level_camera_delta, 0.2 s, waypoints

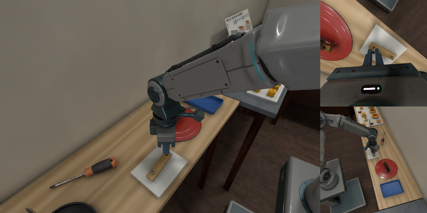R 9 442 334, 1 100 0, -1 0 -100, 10. Base. Camera 507, -1 63 78, 100 2 0

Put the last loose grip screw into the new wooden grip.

R501504499500500500490 B500500500
